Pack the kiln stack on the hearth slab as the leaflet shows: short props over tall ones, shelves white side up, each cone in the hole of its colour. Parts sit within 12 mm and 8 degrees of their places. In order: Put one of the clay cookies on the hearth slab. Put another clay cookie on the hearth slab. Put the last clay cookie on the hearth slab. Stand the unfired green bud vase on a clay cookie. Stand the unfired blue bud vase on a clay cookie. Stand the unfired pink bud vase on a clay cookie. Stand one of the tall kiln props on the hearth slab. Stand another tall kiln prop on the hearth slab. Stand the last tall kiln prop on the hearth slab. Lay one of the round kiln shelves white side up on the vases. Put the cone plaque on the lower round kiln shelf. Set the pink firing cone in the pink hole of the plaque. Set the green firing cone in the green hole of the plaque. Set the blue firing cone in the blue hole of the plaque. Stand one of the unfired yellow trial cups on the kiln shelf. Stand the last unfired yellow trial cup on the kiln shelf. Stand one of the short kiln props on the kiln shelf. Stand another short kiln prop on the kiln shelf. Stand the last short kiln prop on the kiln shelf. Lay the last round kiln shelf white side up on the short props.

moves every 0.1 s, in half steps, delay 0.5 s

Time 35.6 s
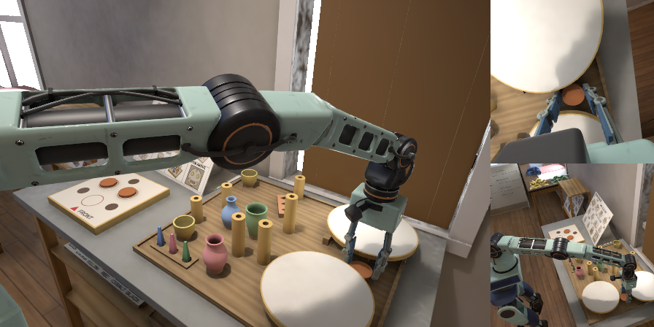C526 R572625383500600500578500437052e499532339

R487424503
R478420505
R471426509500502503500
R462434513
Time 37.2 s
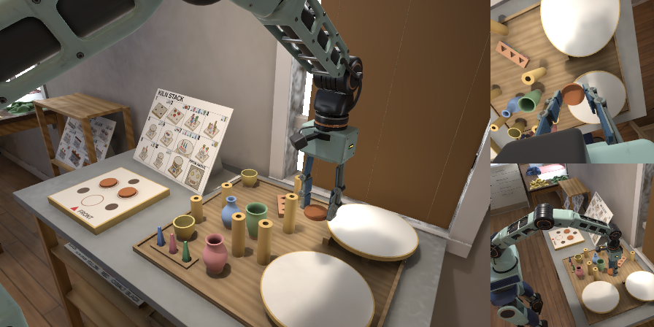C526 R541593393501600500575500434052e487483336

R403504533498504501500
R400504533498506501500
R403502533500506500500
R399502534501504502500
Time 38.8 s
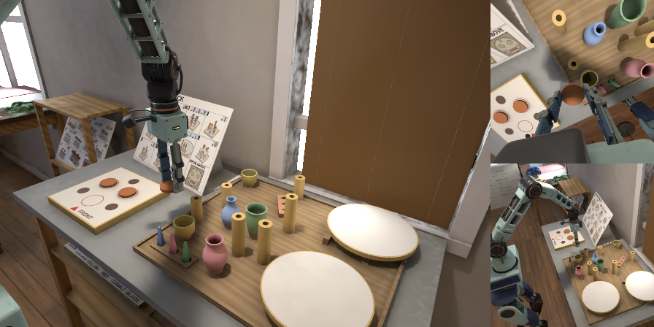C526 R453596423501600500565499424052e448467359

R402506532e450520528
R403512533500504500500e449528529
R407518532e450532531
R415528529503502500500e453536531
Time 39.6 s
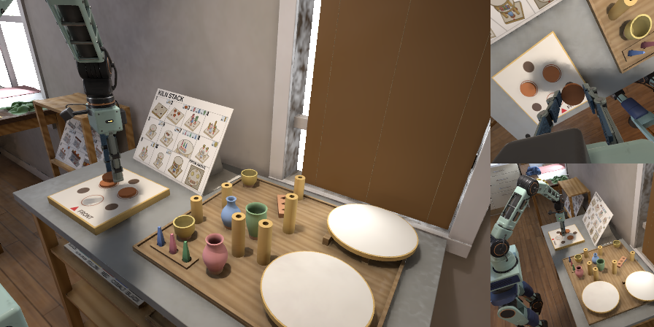C526 R409599439500600500560499420052e426474372

R488548505
R496528501
R500512500
hold
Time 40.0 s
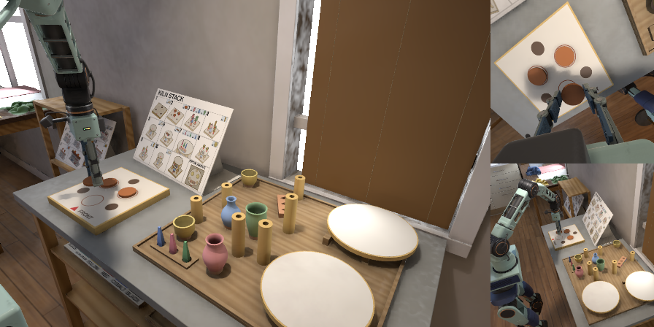C526 R393607444501600500559499419052e417484379

hold
R500500500
hold
R500502500499502498500
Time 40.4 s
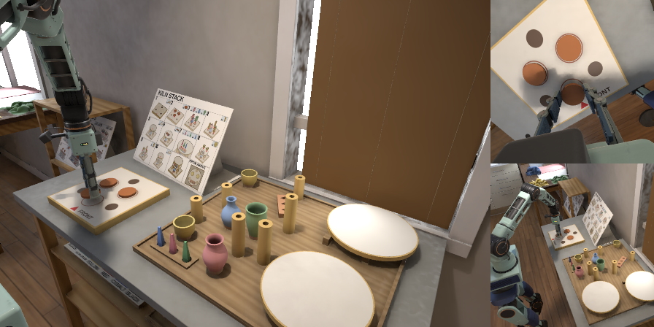C526 R389617446500600500558500419052e414491383

R501512502
R501522502
R500524500
R500518500
R500510500
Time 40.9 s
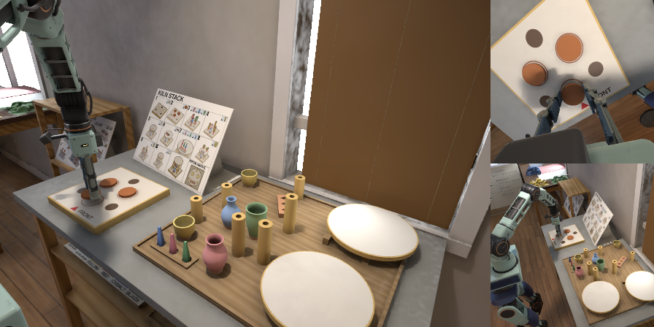C526 R389618446500600500558500419052e414491383

hold
hold
R500500500
hold
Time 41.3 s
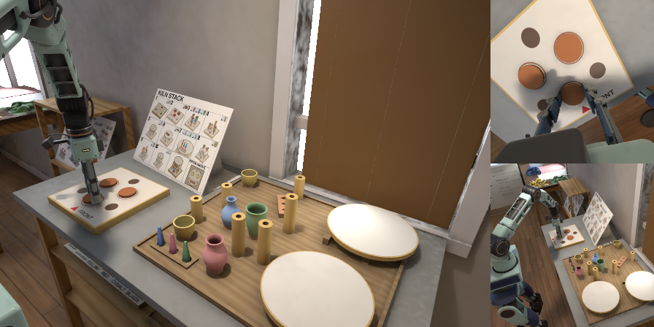C526 R389622446501600500558499418052e413494384

hold
hold
R500500500500500500517
hold
hold
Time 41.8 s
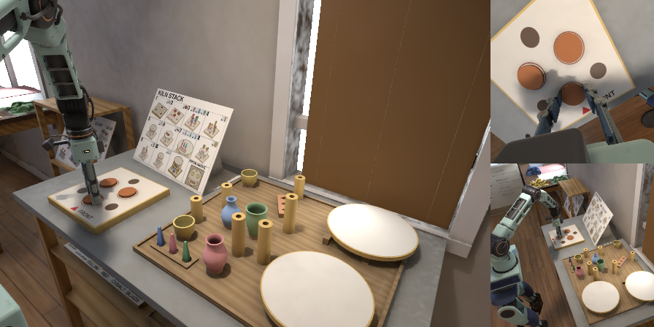C526 R389622446500600500558500418052e413495385

hold
hold
hold
R502496499
R506482498
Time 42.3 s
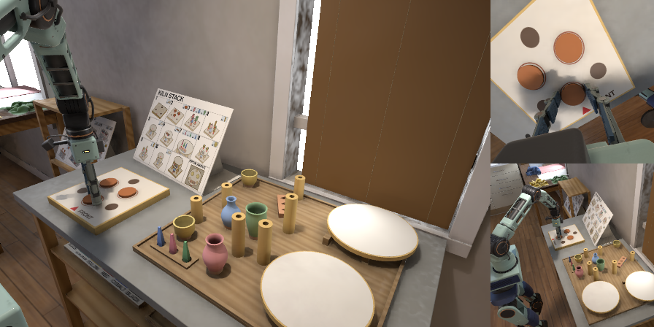C526 R389622446500600500558500418065e413495385

R517466496
R538454489
R561454483500502500500
R579462479
R592468476499504498500
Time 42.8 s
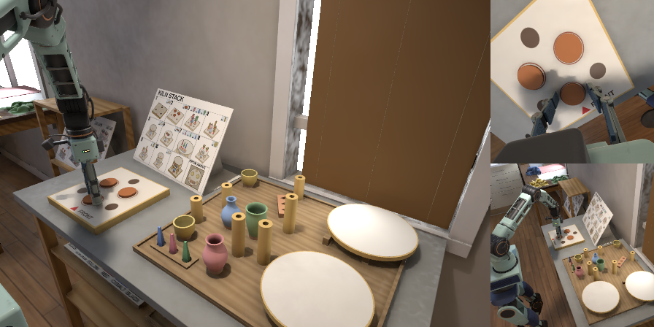C526 R390621446501600500558500418069e413494384

R598476474497504500500
R601480471498504501500
R599486473498504501500
R601486474499504498500
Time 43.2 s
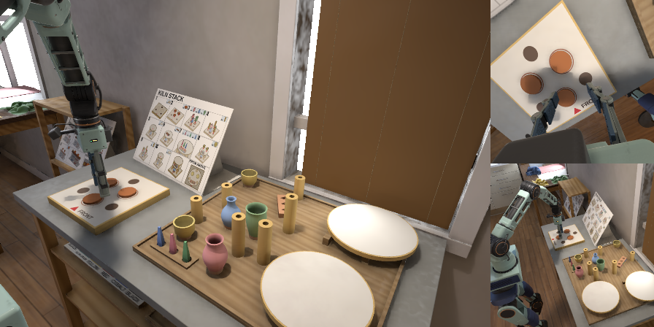C526 R400612443501600501557500418069e418486380

R598486474499504498500e554484474
R598486474500506500500
R599488473498506501500
R601486474499506498500
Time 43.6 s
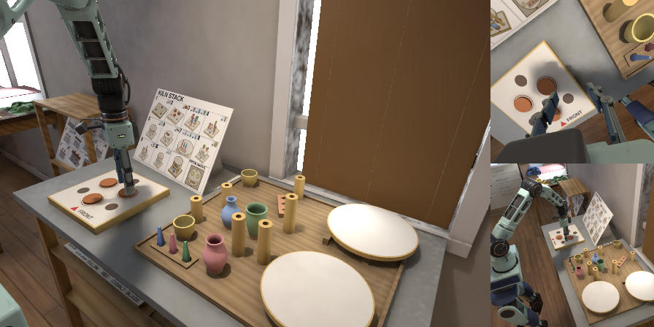C526 R422607437500600500555500416069e430478374

R599486473499504498500
R599486473500504500500
R599486475500506500500
R601486474
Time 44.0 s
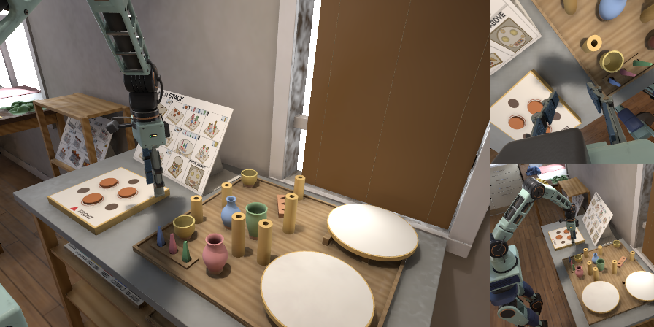C526 R444604431500600500551500414069e442474368

R598488474500504500500
R598488474500504500500
R599488473500504500500e546512475
R598490474500504500500e546516475
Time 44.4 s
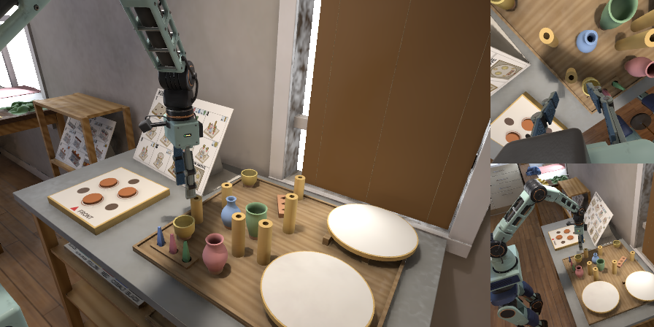C526 R466601425500600500548500412069e452472362

R598492474499504498500e542518478
R589498476
R568506482500502500500
R547510487
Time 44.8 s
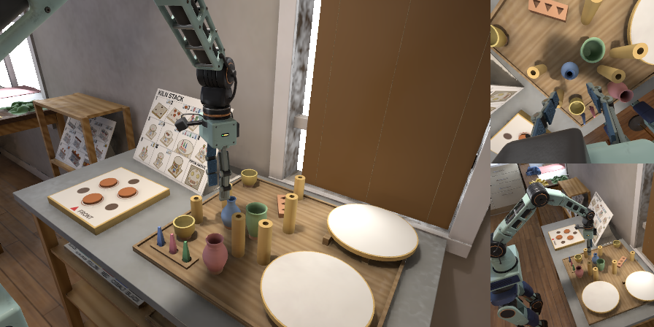C526 R488598419500600500545500411069e462473356

R522508495
R504504499
hold
hold
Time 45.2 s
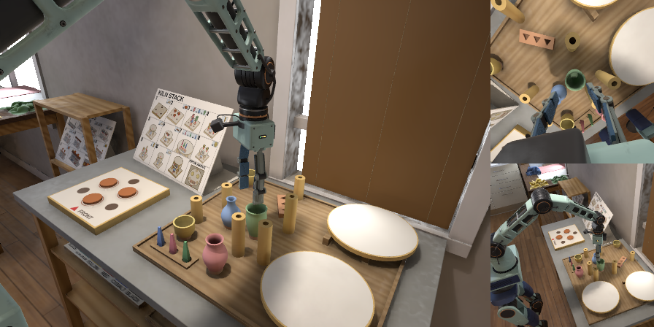C526 R509597414500600499543499410069e471477351

hold
R493516501
R487532500502500499500
R490546500
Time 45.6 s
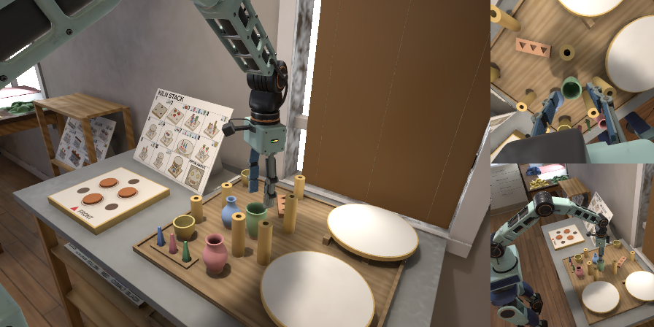C526 R513598413500600499543500410069e475480351

R494550499
R498542501
R500530500
R500516500
R500508500
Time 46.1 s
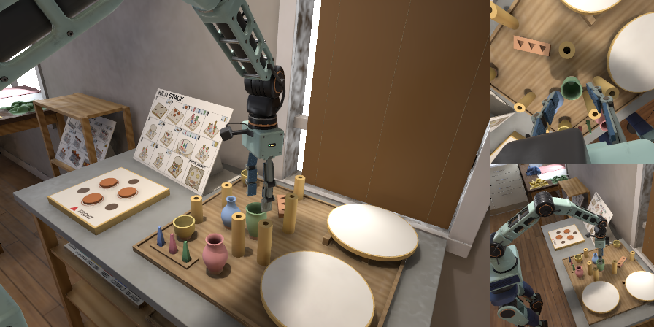C526 R511602413500600500543500410069e474481352

hold
hold
hold
R500498500500502500474
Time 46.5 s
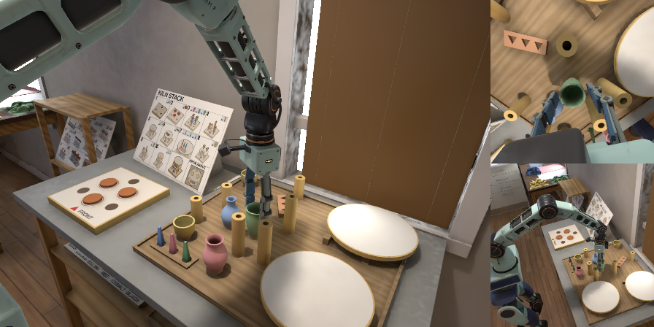C526 R511611413500600500543500410069e476485354

hold
R500500500
hold
hold
hold
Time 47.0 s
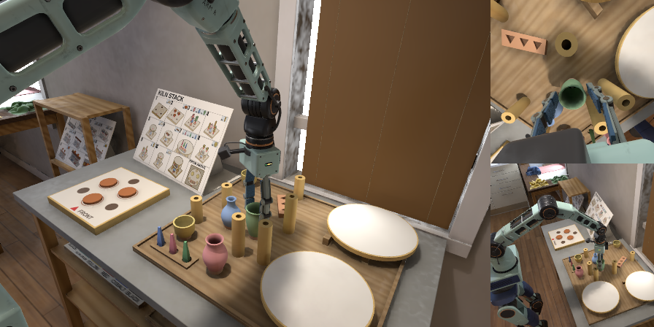C526 R511612413501600500543500410069e476486354

R500492500
R500476500
R498454501
R493436504
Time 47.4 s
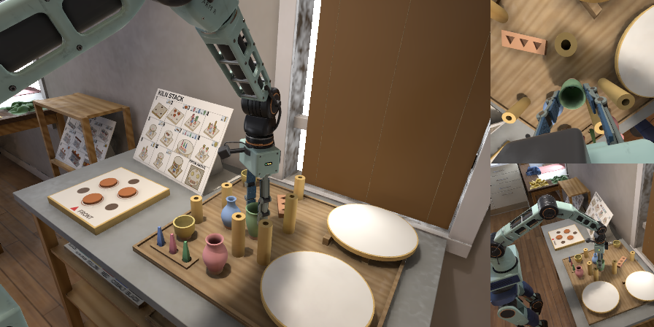C526 R511612413501600500542500409054e476486354

R485426507
R478424511
R469432513
R459444516
